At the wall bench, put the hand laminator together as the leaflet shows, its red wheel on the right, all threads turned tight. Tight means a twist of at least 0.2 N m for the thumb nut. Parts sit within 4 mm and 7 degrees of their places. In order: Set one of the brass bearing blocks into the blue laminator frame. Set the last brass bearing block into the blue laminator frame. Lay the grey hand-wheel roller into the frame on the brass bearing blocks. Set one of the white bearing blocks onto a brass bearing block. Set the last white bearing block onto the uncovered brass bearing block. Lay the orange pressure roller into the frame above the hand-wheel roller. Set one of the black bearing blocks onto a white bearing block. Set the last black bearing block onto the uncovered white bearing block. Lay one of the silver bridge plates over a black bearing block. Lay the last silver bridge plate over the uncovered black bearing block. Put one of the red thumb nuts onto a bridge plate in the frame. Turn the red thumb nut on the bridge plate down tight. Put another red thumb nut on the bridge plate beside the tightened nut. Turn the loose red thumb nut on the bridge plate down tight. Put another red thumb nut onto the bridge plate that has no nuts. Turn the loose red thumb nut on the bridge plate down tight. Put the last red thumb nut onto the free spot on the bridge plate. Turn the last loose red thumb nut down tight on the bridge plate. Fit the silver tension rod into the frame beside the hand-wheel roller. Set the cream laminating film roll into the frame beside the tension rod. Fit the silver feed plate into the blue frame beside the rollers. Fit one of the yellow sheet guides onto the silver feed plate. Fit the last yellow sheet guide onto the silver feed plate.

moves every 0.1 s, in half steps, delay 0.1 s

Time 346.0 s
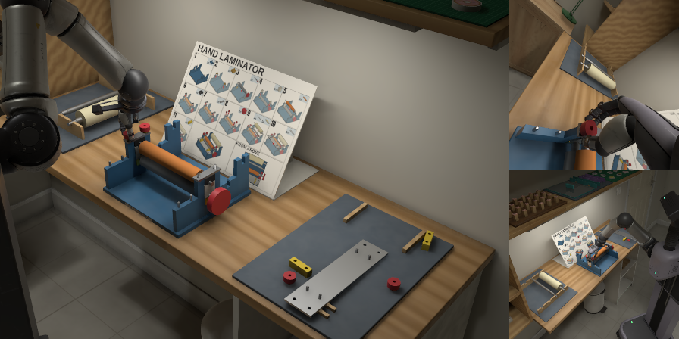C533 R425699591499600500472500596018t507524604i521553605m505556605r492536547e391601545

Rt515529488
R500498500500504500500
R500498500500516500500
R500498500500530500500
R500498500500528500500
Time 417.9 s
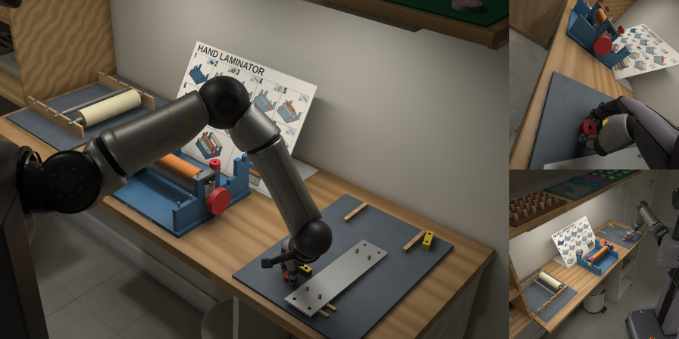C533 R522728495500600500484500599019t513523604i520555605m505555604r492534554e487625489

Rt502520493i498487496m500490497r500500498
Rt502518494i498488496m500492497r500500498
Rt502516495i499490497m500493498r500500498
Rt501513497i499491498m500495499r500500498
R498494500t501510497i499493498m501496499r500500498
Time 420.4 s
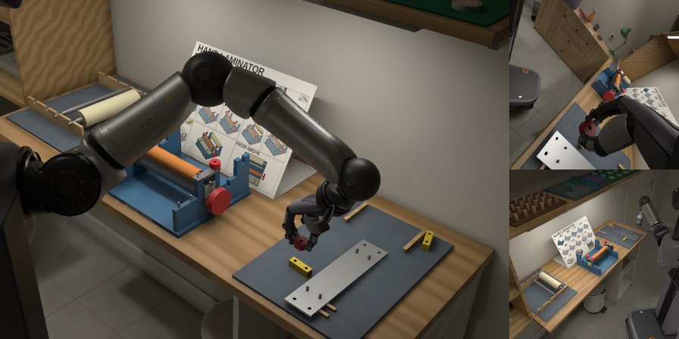C533 R524688473500600500430500572020t512522604i520555605m505555605r492536547e481614487

Rt502515496i498491497m500494498 B531519500
B539525501
Rt501514496m500495498 B546529501
Rt501513497i499492498 B552533500
B556535500
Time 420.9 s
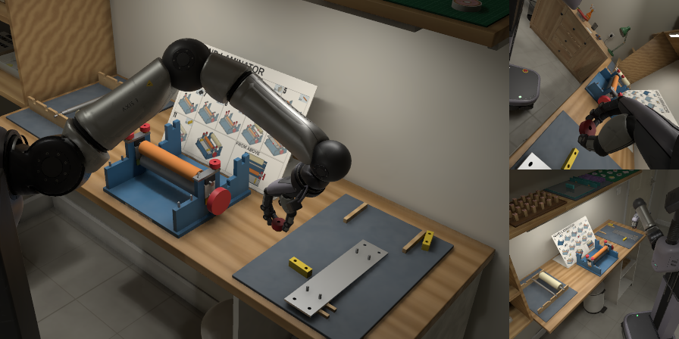C533 R512688490500600500430500572020t513523604i520555605m505555605r492536547e469614504

Rt501512497m500496499 B559537500
B560538501
Rt501510497i499493498m500497499 B560538501
R498498500t501509498 B558536501
Ri499494499 B555534500
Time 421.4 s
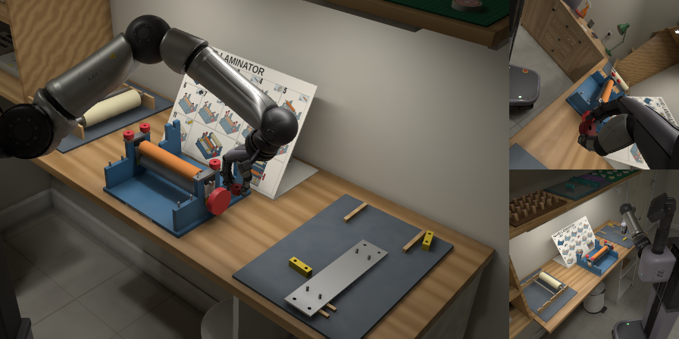C533 R492687519500600500430500572020t512522604i520555605m505555605r492536547e449614533

B551531500
B545528500
Rt501509498m501498499 B538524501
Rt501508498 B529519501
Rt501507498i499495498 B520513500
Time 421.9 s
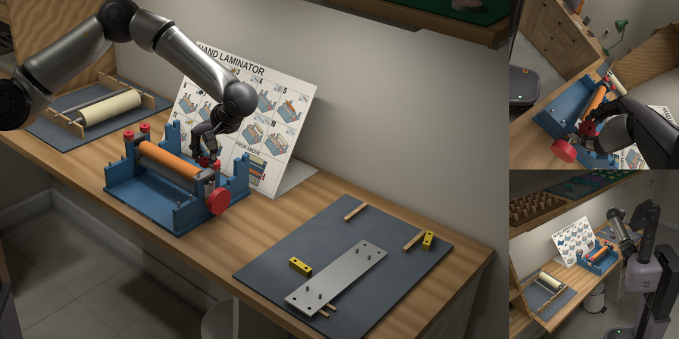C533 R474687544500600499430500572021t512522604i520555606m505555605r492536547e432614557

Rt501506499m500498500r500500501 B511507500
hold
Rt501511497i498493498m500497499
Rt502514496i498492498m500496498
Rr500500499
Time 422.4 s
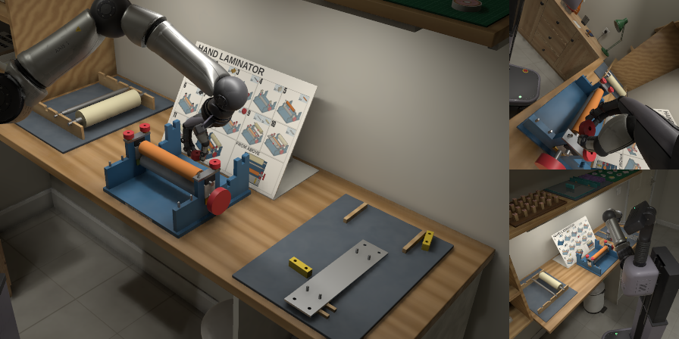C533 R471688549500600500430500572021t512521604i520555605m506555605r492536548e428614562

hold
Rt501514496i499491497m499495498
hold
hold
R500512502t502515496i498490497m500494498
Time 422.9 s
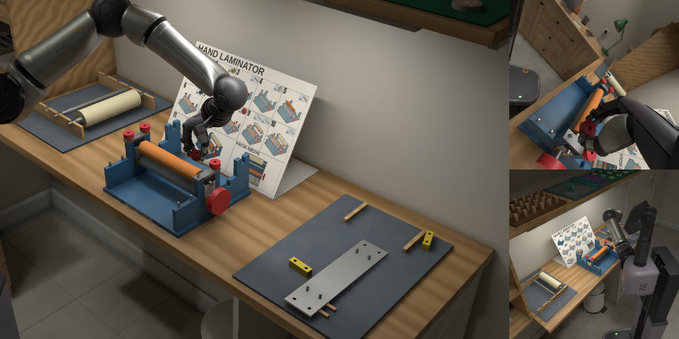C533 R471687549500600500430500572020t513523604i520555605m505555605r492536547e428614562

R500524502t502516495
R502534504500502500500m500493498
R502534504m500494498
R500524502
R498514502
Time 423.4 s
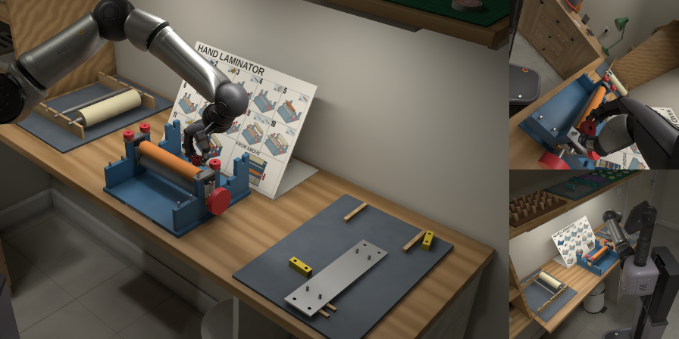C533 R471692549500600500431500572020t513523604i520555605m505555605r492536547e429616562

hold
hold
Rt501515496
R498498500t501514496
hold
Ri499491497m500495498
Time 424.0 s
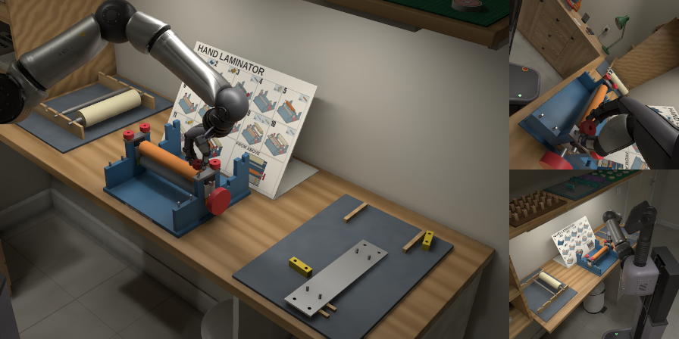C533 R471694549500600500431500572020t512523604i520555605m505555605r492536547e430617562

Rt501513497i499491498
hold
Ri499492498
Rt501512497m500496499
R498500500t501510497i499493498m501497499
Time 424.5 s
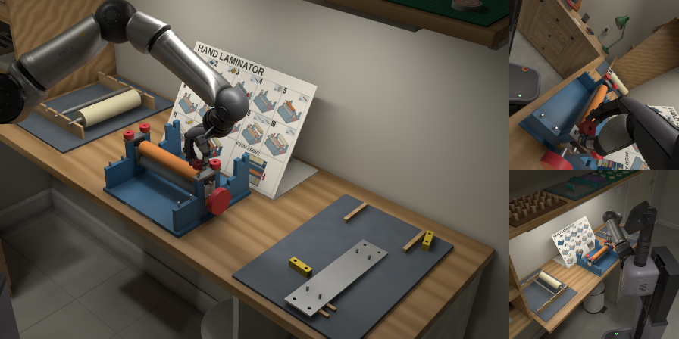C533 R471694549500600500431500572020t512522604i520555606m505555605r492536547e430617562

R498504500i499494498
R500508500t501509498m500498499
R500510500
R498510500t501513497i498492498m500496499
R498510500t502515496m500495498
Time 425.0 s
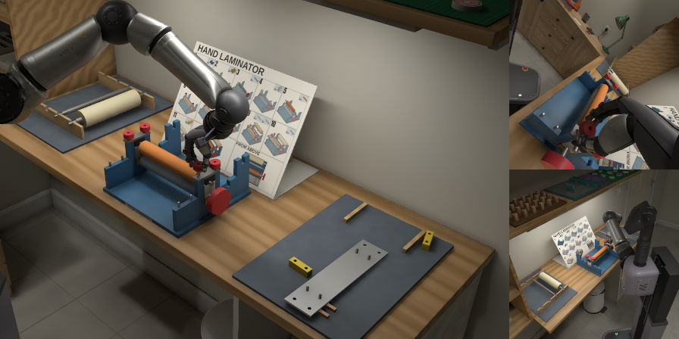C533 R472695549500600500431500572021t512522604i520555605m505555605r492536547e430617562

R498510500i498491498
R498510500
R498510500t501513496
R498510500t501512497i499492498m500496499
R498508500t501511497
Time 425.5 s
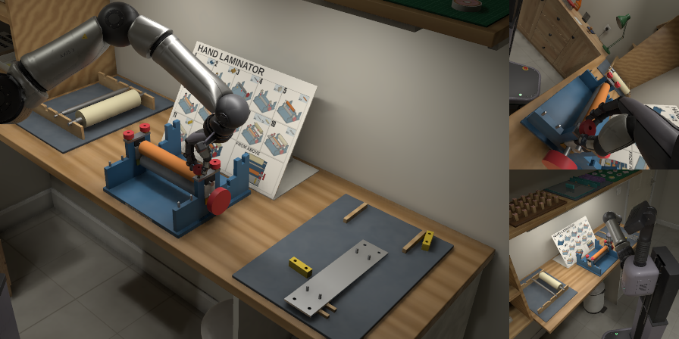C533 R472697549500600500431500572020t512523604i520555606m505555605r492536547e431618562

hold
R498502500t501510498i499493498m500496499
Rt501509498m500497499
hold
Rt501508498i499494498
hold
R498500500500502500500t501510498i499493498
R498498500500512500500t501515496i498490497m500494498
R498498500500528500500t502518495i498489497m500493498
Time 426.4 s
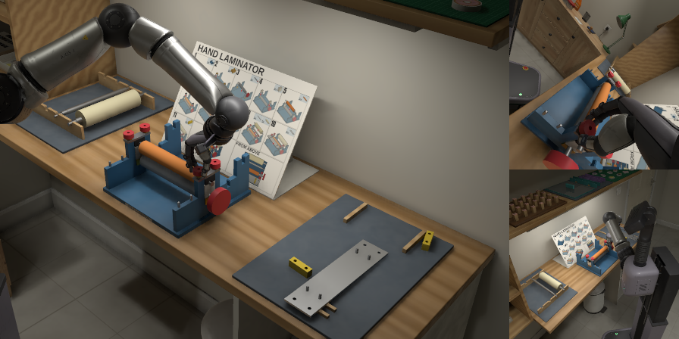C533 R472698549500600500431500572021t512522604i520555605m505555605r492536547e432619561

R498498500500552500500e495498512
R498498500500576498500
R498498500500598498500t503516495i499490497
R498498502500614498500t502515496m500494498
R498498500500624500500t502514496i499491497m500495498
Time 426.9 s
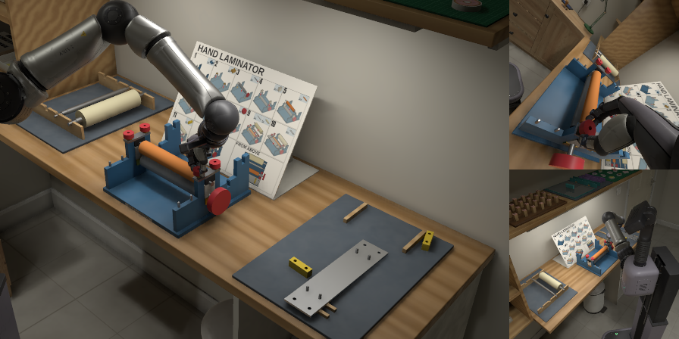C533 R472698549500600500460500592020t512523604i520555606m506555605r492536547e430618563

R498498500500628500500t502513496e462464525
R498498500500628500500t502512497i498493498m499496499
R498498500500628500500
R498498500500630498500t503513497
R498498500500630498500i499492498m500496498
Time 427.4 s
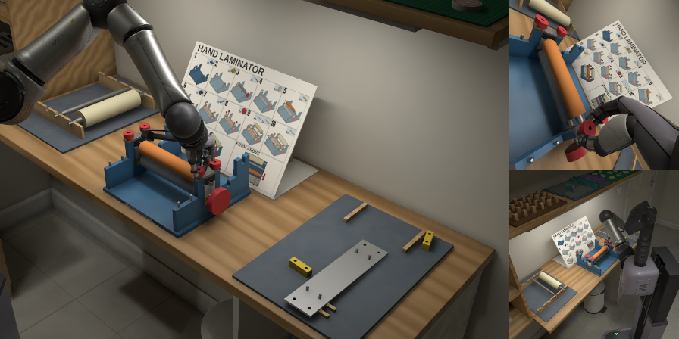C533 R472698549500600500542500591020t512522604i520555605m505555605r492536547e423611569

R498498500500630498500
R496498500500628500500e429474548
R496498500500628500500
R496498500500622498500
R496498500500592498500
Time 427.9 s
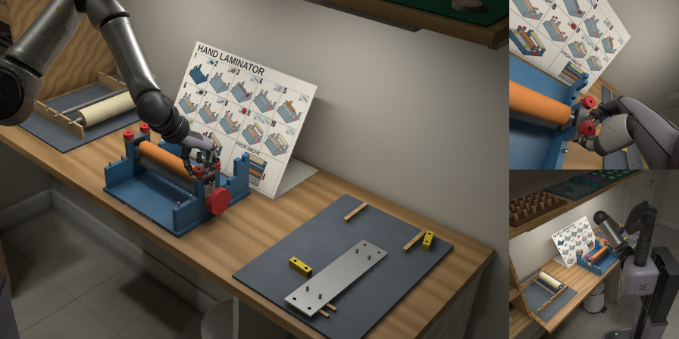C533 R472698549499600500596501527020t512522605i520554605m505555605r492536547e410606579

hold
hold
hold
hold
hold
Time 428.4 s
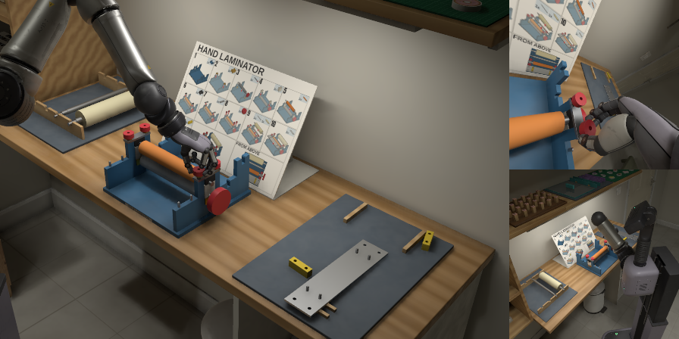C533 R472698549500600500599500487020t512523604i520555606m505555605r492536547e404604582

R498498500500488500500t502509497i498494498m500497499
R498498500500472500500t501503500i499498500m500499500
R498498500500436500500t500499500i500501500m500501500
R498498500500400500500t500498500i501502500m500502500
R498498500500372500500t499497500i501503500m500504500
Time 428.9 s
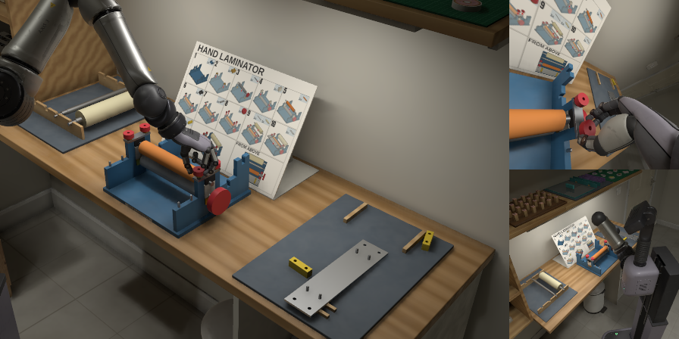C533 R472698549500600500600500505023t512521605i520556606m505556605r492536547e405605582

R498498500500358500500t499496500i500504500m500504500e579516432
R498500498502354500500i500503500m500502500
R496500498502352502500i500502500
R496500498500352502500t501500500r500499504
R496498500500352502500i500501500
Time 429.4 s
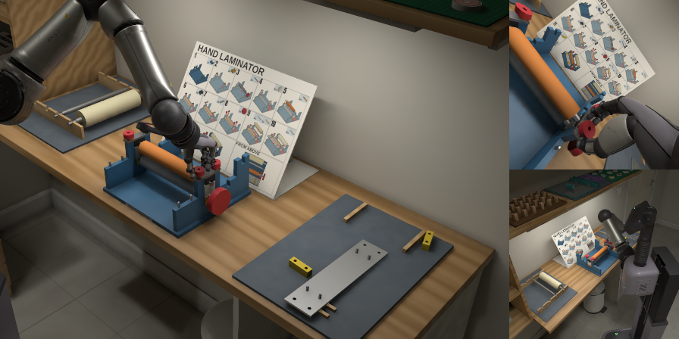C533 R472698549500600500554500584031t512517605i521560606m505560605r492536547e419608571

R496498500500354500500t501501500i499500500r500499504e553542458
R496498498500354500500r500499505
R496498498500354500500
R496498498500354502500
R498500500500354502500r500500502e524536494
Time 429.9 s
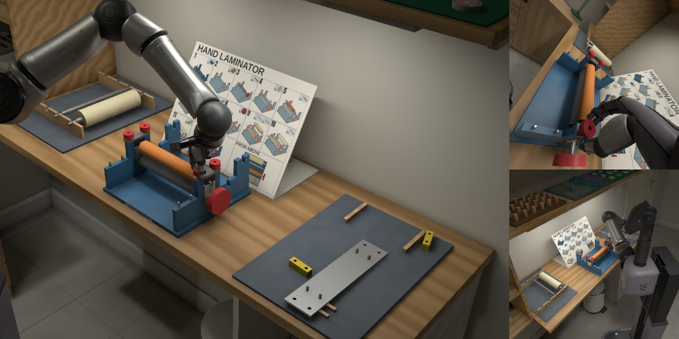C533 R472698549501600500459501591030t513518605i520560606m505560605r492534554e429616563

R498500500500354502500
R498498500500354500500
R498498500500360500500e493520539
R498496500500396500500
R498498502
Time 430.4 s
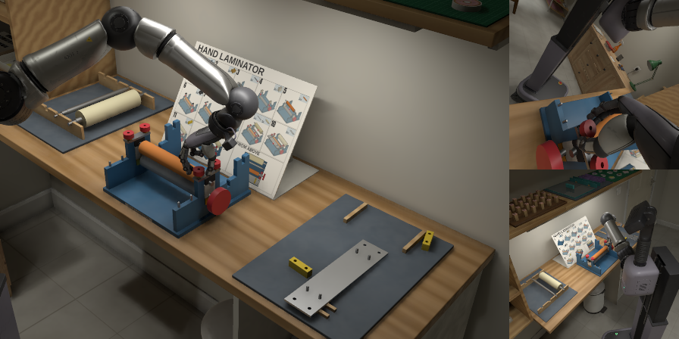C533 R472698549501600500402500518030t513518605i520560606m505560605r492534556e432622565

hold
hold
R498498498500498500500
hold
hold
Rt500505500i500494500m500496500
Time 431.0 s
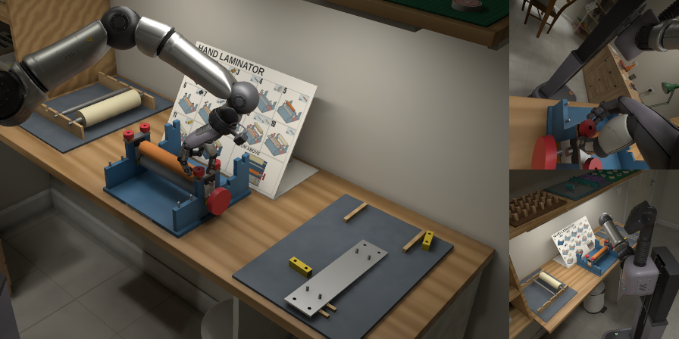C533 R472698549500600500400500500030t513518605i520560606m505560605r492534556e431623568

R498500500500502500500t500506500m500495500
R498500500500506500500m500495500
R498500500500510500500t501509498i500494498m500497499r500500499
R498498500500516500500t502519494i499490497m500493497r500500497
R498498500500526500500t503523492i498488496m500491496
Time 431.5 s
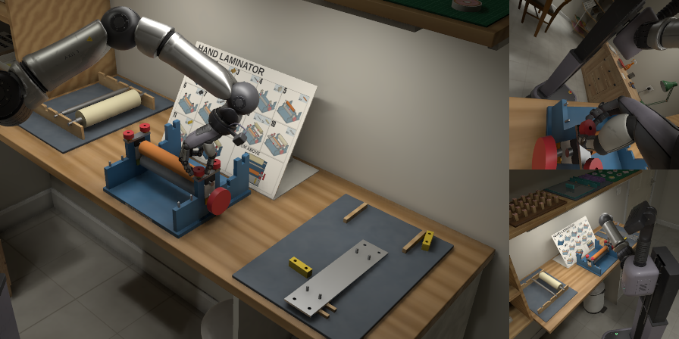C533 R472698549500600500400500503021t512522605i520556606m505556605r492534555e431623568

R498498500500546500500t502519493i498490496m500492496
R496498500500568500500t502516495i498490497m499492497r500500498
R496498500500600500500t502514496i499491498m499493498r500500498
R496498500500624500500r500500498
R496498502500642500500r500500498e495478486
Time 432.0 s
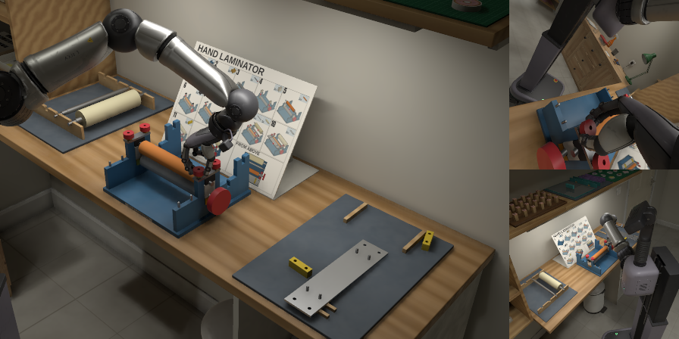C533 R472698549500600500410500543020t512523604i520555605m505555605r492534551e432623566

R498498502500650498500
R498498502500654498500t503515496m500494498r500500498
R498498502500656500500m500495498r500500498e467458515
R498498502500656500500t503514496i498493498
R498498500502656500500t503513496m500496498r500501498
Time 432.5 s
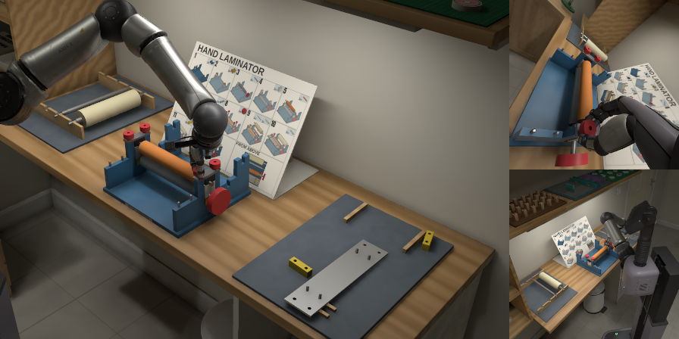C533 R472698549500600499488501599020t512523604i521555606m505555605r492534549e429618566

R498498500500654498500t502512497i499494498m500496499
R498498500500654498500
R498498500500654500500t502514496i499493498r499501500e423466564
R498498500500654500500t502515496m500495498
R498498500500654500500
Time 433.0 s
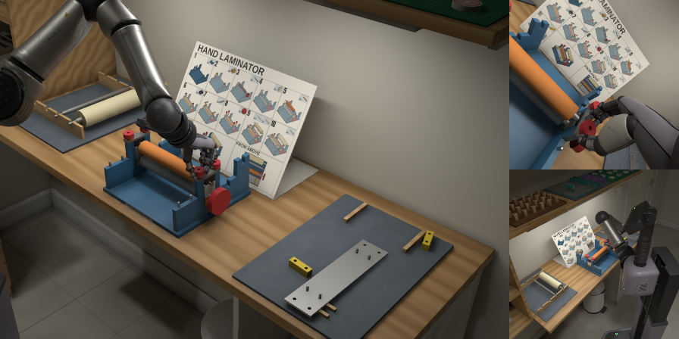C533 R472698549500600500579501561020t512522604i520555605m505555605r491536547e418610575

R496498500500648498500
R496496500500610496500
hold
R498496500500526498500
Rt503512497m500495498
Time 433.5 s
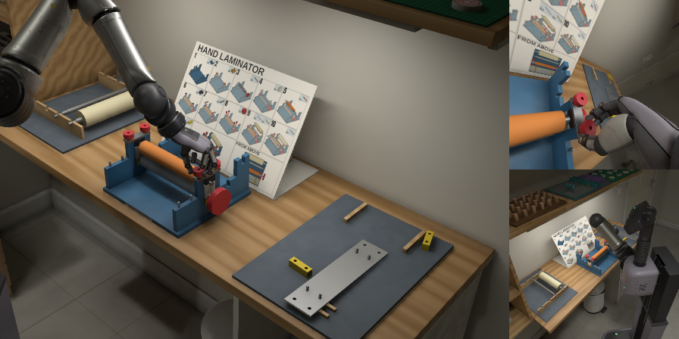C533 R471698549500600500599500488020t512523604i520555606m505555605r491536547e404607585

Rt503510498i499494499m500496499
hold
R498498500500498500500t502508498i499495499m500497499
R498498500500488500500t500503499i500498499m500499499
R498498500500472500500t500499500i500501500m500501500
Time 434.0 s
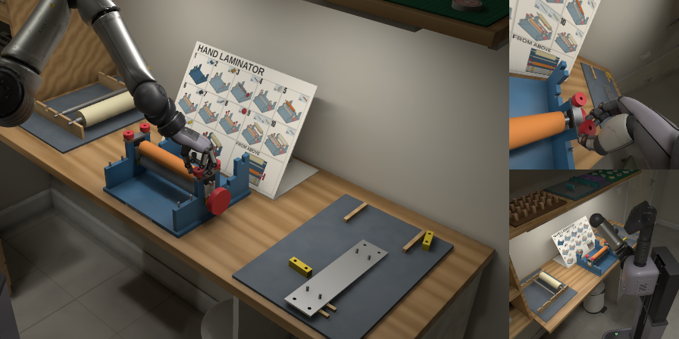C533 R471698549500600500599500487021t513523605i520555606m505556605r491536547e403607585

R498498500500436500500t500498500i500502500m500502500
R498498500500400500500t500497500i500503500m500503500
R498498500500372500500t500497500i500504500m500504500
R498500500500358500500
R498500498500354500500m500501500
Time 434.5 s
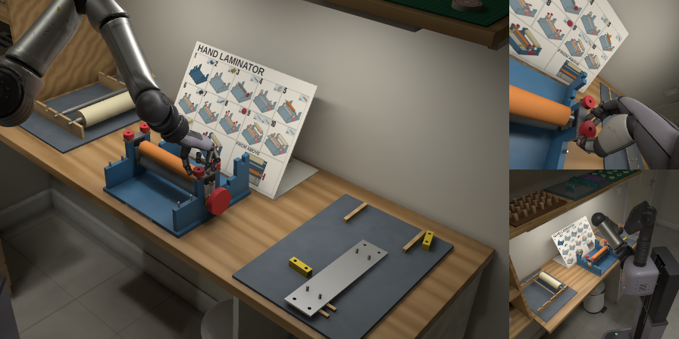C533 R472698549500600499592500539028t512519605i520559606m505559605r491536547e410609582

R496500498502352500500r500499503e579528432
R496498498502352502500r500499504
R496498500502352502500r500499504
R496498500500352502500r501499504
R496500500500354500500e543542465
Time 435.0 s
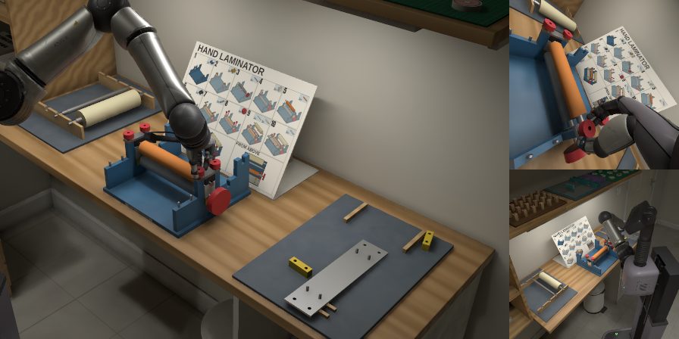C533 R472698549500600500517500599030t513518605i520561606m505560605r491535551e425614570

R496500500500354500500r500499503
R496498498500354500500i499500499m501501500r500500502
R498498498500354500500r500500502
R498498500500354502500e512526505
R498498500500354502500
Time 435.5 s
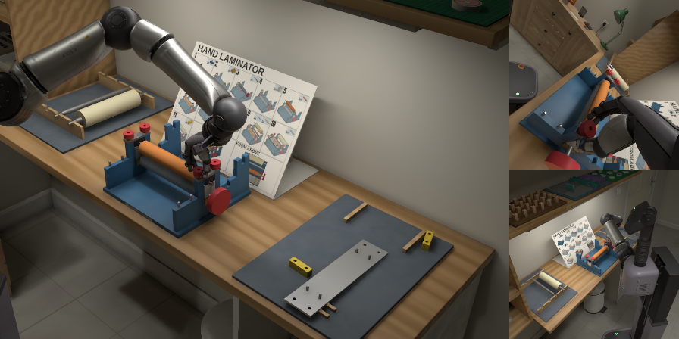C533 R471699549501600500427500569030t513518605i520560605m506560605r492534555e431622566

R498498500500360502500
R498498500500396500500
hold
hold
hold
